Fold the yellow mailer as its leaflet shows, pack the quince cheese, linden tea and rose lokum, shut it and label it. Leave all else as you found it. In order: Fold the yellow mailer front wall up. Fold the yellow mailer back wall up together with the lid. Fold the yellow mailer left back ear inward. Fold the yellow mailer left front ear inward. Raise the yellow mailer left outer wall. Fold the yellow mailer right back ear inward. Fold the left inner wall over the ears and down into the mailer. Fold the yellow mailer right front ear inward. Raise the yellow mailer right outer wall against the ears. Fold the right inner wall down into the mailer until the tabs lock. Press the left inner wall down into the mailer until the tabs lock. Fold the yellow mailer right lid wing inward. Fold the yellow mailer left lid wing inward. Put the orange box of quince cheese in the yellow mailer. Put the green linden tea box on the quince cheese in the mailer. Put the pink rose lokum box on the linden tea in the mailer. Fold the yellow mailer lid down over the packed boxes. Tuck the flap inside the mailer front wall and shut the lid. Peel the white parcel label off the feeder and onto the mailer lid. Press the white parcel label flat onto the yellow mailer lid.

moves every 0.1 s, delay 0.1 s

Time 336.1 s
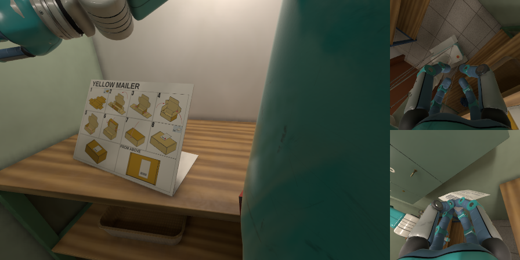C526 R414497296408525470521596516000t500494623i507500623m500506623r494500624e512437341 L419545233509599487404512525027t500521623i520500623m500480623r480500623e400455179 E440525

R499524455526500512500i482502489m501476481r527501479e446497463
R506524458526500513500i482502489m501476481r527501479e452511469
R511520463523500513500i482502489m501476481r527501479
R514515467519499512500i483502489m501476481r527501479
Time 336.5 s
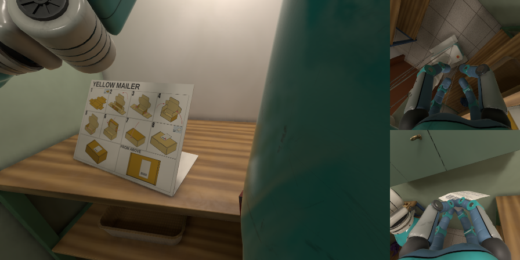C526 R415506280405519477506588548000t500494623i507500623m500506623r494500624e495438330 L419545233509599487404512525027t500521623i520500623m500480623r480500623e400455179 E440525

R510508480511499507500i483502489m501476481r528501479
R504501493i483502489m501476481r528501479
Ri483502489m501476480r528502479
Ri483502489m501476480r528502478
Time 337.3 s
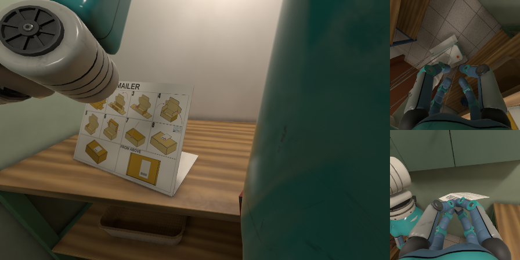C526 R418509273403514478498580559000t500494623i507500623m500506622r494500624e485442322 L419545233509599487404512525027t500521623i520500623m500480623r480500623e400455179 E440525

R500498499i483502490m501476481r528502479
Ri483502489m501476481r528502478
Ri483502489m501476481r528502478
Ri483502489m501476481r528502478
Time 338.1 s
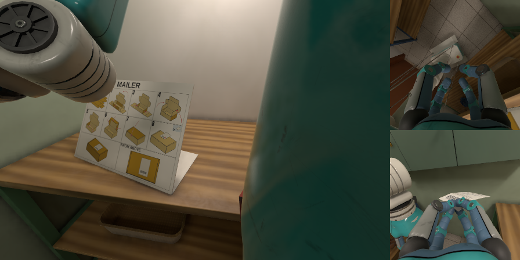C526 R417509272403514478498581559000t500494623i507500623m500506622r494500624e485441322 L419545232509599486404512525027t500521623i520500623m500480623r480500623e399455179 E440525

Ri484502490m501476481r528502478 B450501450
Rt501516489i484502490m501476481r528502478 L502498501 B445501447
R500499500t501516489i484502490m501476481r528502478 B446501445
Rt501516489i484502490m502476481r528502478 B451500447
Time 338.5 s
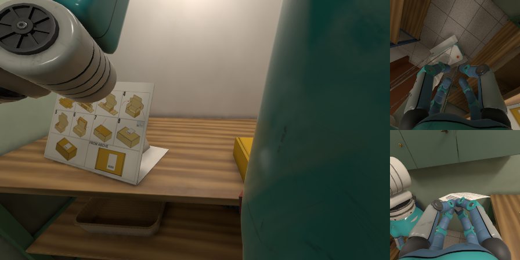C526 R417509272403514478498580559000t500494623i507500623m500506622r494500624e485442322 L419545232508599487404512525027t500521623i520500623m500480623r480500623e399455179 E440525

Rt501516489i484502490m502476481r528502478 B461499453
Rt501516489i484502490m502476481r528502478 B474498460
Rt501516489i484502490m502476481r528502478 B488498468
Rt501516489i484502490m502476481r528502478 L498500501 B497498476
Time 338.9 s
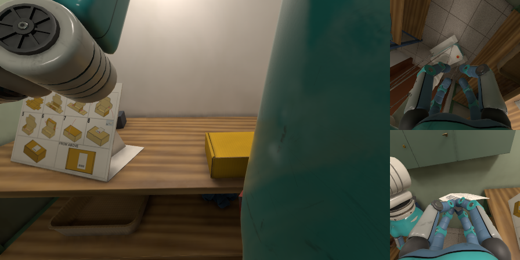C526 R417509272403514478498580559000t500494623i507500623m500506622r494500624e484442323 L419545232508599487404511525027t500521623i520500623m500480623r480500623e399455179 E440525

R498500501t501516489i484502490m502476481r528502478 B500498481
Rt501516489i484502490m502476481r528502478 B500497481
Rt501516489i484502490m502476481r528502478 L502498498 B501497476
Rt501516489i484502490m502476481r528502478 B501496470
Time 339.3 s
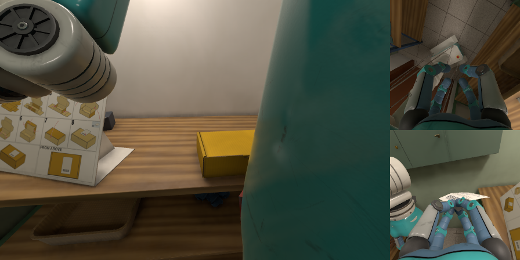C526 R417509272403514478498580559000t500494623i507500623m500506622r494500624e485442322 L419545232508599487404512525027t500521623i520500623m500480623r480500623e399455179 E440525

Rt501516489i484502490m502476481r528502478 B500495465
Rt501516489i484502490m502476481r528502478 B500494458
Rt501516489i484502490m502476481r528502478 B500493451
Rt501516489i484502490m502476481r528502478 L501499501 B500491448
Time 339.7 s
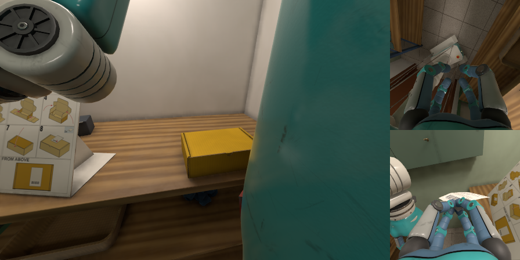C526 R417509272403514478498580559000t500494623i507500623m500506622r494500624e485442322 L419545232508599487404512525027t500521623i520500623m500480623r480500623e399455179 E440525

R500499501t501516489i484502490m502476480r528502477 B500489442
Rt501516489i484502490m502476480r528502477 B499487438
Rt501516489i484502490m502476480r528502477 B499485435
Rt501516489i484502490m502476481r528502478 B499483430
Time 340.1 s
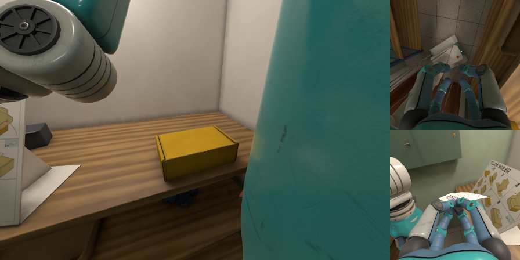C526 R417509273403514478498581559000t500494623i507500623m500506622r494500624e483442322 L419545232509599487404512525027t500521623i520500623m500480623r480500623e400455176 E440525

R501499501t501516489i484502490m502476481r528502478 L500499501500501500500 B499480428
Rt501516489i484503490m502476481r528502478 L500499501 B498478428
Rt501516489i484503490m502476481r528502478 B498475426
Rt501516489i484503490m502476481r528502478 B498472424
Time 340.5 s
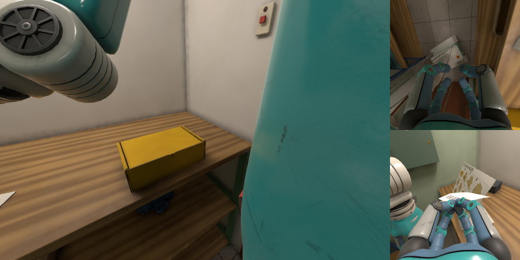C526 R417509273403514478498580559000t500494623i507500623m500506622r494500624e485442323 L419545233508599487404512526027t500521623i520500623m500480623r480500623e399455179 E440525

Rt501516489i484503490m502476481r528502478 B498469425
Rt501516489i484503490m502476481r528502478 B497467427
Rt501516489i484503490m502476481r528503478 B497464425
Rt501516489i484503490m502476481r528503478 L501499500 B496461427
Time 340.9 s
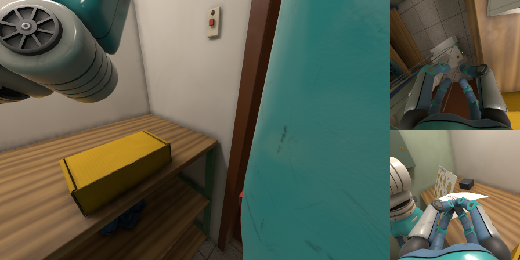C526 R417509273403514478498580559000t500494623i507500623m500506622r494500624e482442322 L419545233508599487404512526027t500521623i520500623m500480623r480500623e401455176 E440525

Rt501516489i484503490m502476481r528503478 B496457429
Rt501516489i484503490m502476481r528503478 B497455430
Rt501516489i484503490m502476481r528503478 B497451436
R500499501t501516489i484502490m502476481r528503478 B496448446
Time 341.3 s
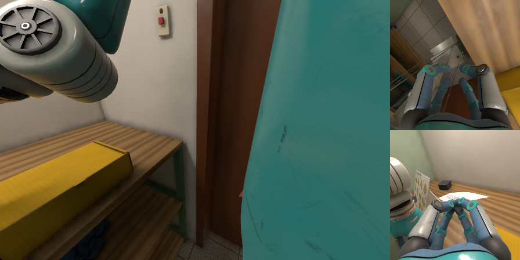C526 R418509273403514478498581559000t500494623i507500623m500506622r494500624e485442322 L419545233508599486404512526027t500521623i520500623m500480623r480500623e399455179 E440525

Rt501516489i484502490m502476481r528503478 B496446443
Rt501516489i484502490m502476481r528503478 B497445427
Rt501516489i484502490m502476481r528503478 B499442425
Rt501516489i484502490m502476481r528503478 B502440435
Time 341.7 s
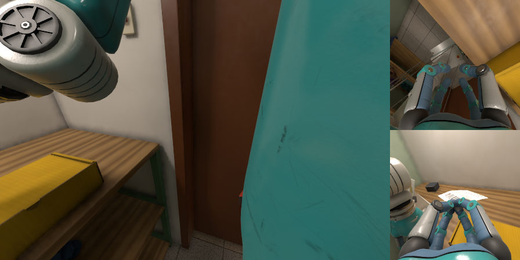C526 R418509273403514478498580559000t500494623i507500623m500506622r494500624e482442322 L419545233508599487404511526027t500521623i520500623m500480623r480500623e400456177 E440525

Rt501516489i484502490m502476481r528503478 B505439442
Rt501516489i484502490m502476481r528503478 B508436466
Rt501516489i484502490m503476481r528503478 B507434482
Rt501516489i484502490m503475481r528503478 B505433486
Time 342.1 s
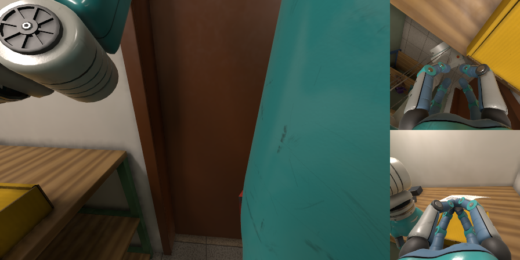C526 R418509273403514478498581559000t500494623i507500623m500506622r494500624e486442322 L419545233509599486404512526027t500521623i520500623m500480623r480500623e400455179 E440525

Rt501516489i484502490m503475481r528503478 B505431492
R502498498t501516489i484502490m503475481r528503478 B504431491
Rt501516489i484502490m500478484r529503477 B504430497
Rt501516489i484502490r529503477 L500499499500499500500 B504429504
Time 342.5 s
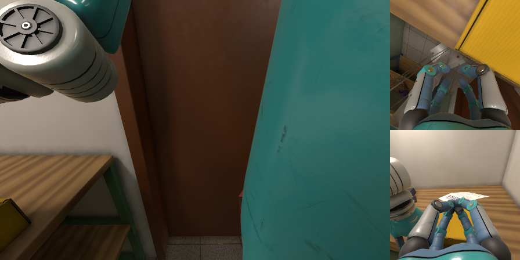C526 R418509273403514478498581559000t500494623i507500623m500506622r494500624e485442322 L419545233508599486404512526027t500521623i520500623m500480623r480500623e399455179 E440525

Rt501516489i484502490r529503477
Rt501516489i484502490r529503477
Rt501516489i484502490r529503477
Rt501516489i484502490r529503477
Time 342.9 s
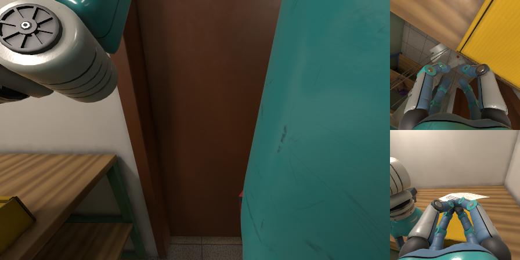C526 R418509273403514478498581559000t500494623i507500623m500506622r494500624e486442322 L419545232509599487404512525027t500521623i520500623m500480623r480500623e399455180 E440525

Rt501516489i484502490r529503477 L500499500
Rt501516489i484502490r529503477
Rt501516489i484502490r529503477
Rt501516489i484502490r529503477
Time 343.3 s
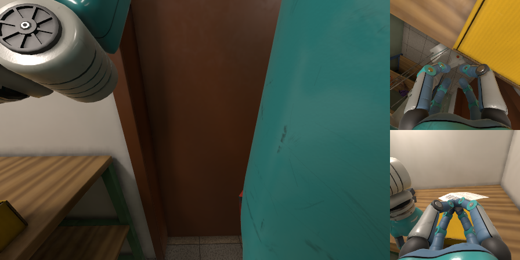C526 R418509273403514478498581559000t500494623i507500623m500506622r494500624e485442322 L419545233509599487404512525027t500521623i520500623m500480623r480500623e400455179 E440525

Rt501516489i484502490r529503477
R501498498t501517489i484502490r529503477
Rt501517489i484502490r529503477 B501501492 E502500
R503499503500501500500t501517489i484503490r529503477 L502499503500501500500 E515502
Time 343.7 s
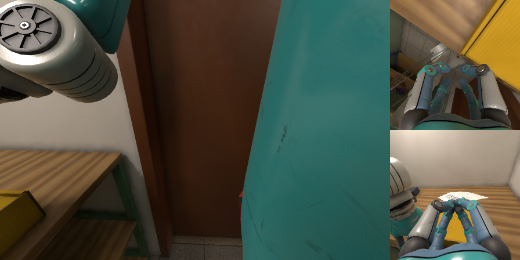C526 R417509272403514478498580559000t500494623i507500623m500506622r494500624e484442323 L419545232509599487404512525027t500521623i520500623m500480623r480500623e400455178 E440525

R501501508t501517489i484503490r529503477 L500500506 E541505
R503498500t501517489i484503490r529503477 E573508
R501497495t501517489i484502490r529503477 L501498496 E605511
R498498495500499500500t501517489i484502490r529503477 L500498495 E630513
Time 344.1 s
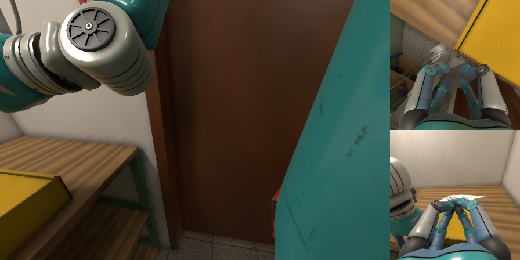C528 R430508289401514498510581558000t500494623i507500623m500506622r494500624e506441324 L423544249506599485411512544027t500521623i520500623m500480623r480500623e393455201 E451527

Rt501517489i484502490r529503477 L499499498500499500500 E645515
R499499499t500516488m500479484r528500477 L499499499 E650516
E644515
Rt500515488i485500490 E628514
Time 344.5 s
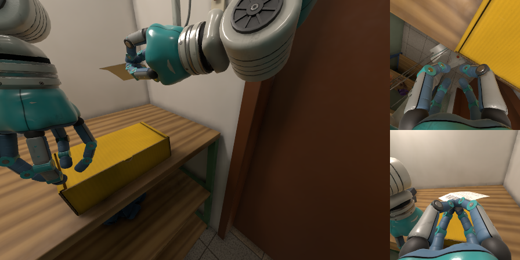C532 R487506319423514562545581538000t500494622i507500623m500506622r494500624e568439297 L456542293495599485460512591027t500521623i520500623m500480623r480500623e402453275 E492531

Rm500480484r527500477 E602511
E568507
Rt500514489r526500478
Ri486500491m500481484
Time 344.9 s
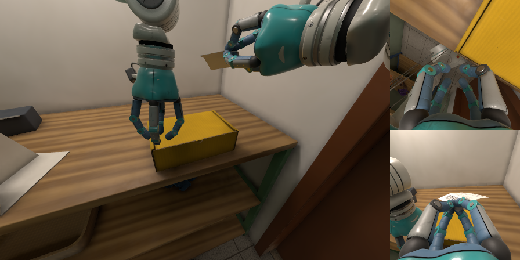C534 R521506318450514585556581520000t500494622i507500622m500506622r494500623e590438268 L484541304490599488495512599027t500521623i520500623m500480623r480500623e427452307 E512533

Rm500481485r525500478
Rt500513490
Rm500482486
Rt500512490i487500492r524500480
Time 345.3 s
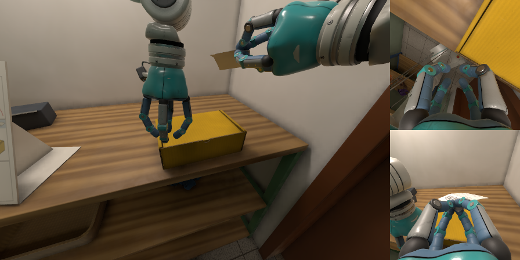C534 R523505317451514586556581519000t500494621i507500622m500506621r494500622e590438267 L485541304490599488496512599027t500521623i520500623m500480623r480500623e428452308 E513533

R501499499 L501498499
R499505501499496500500t500513491e509507500 L500498506501494499500
R497516505496490500500i486500492m500481486r525500480e520518500 L499497520502482498500
R496525509495485500500t500514492r526500480 L497497530501474497500
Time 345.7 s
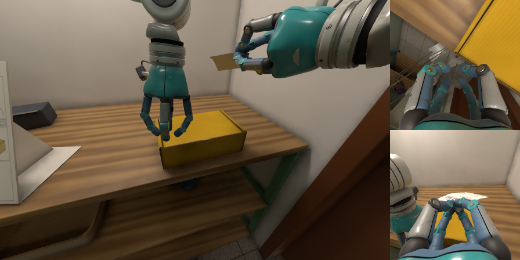C534 R522509318445516582555581520000t500494620i507500622m500506621r494500622e594442267 L485541309493599488484511598027t500521623i520500623m500480623r480500623e427452308 E513533

R495527510495483500500i485500492m500480486 L496497533501472496500
R494528510495482501500t500515491 L496496533501472496500
R494527509497483502500r527500479 L496496532500472496500e493503500
R495528509498483504500m500479486 L497496532499472496500e494503500
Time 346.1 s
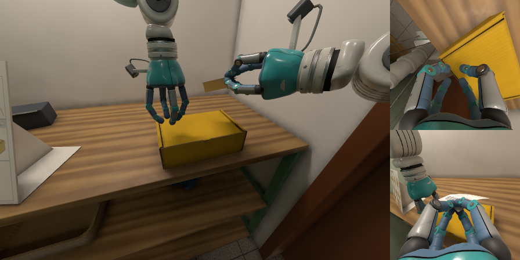C534 R519522323426520564547584528000t500494621i507500622m500506621r494500622e601455268 L484540323504599487445512583027t500521623i520500623m500480623r480500623e421454308 E513533

R495528510499483505500i484500491r528500479e499536507 L497496532498472497500e495505500
R495529510499483505500 L496496533497472497500e497507501
R493528509500483506500t502516490i484502490m500478485r528503478 L496497532497472496500
R495522505500487506500t502516490i484502490r528503478 L498497524498479497500
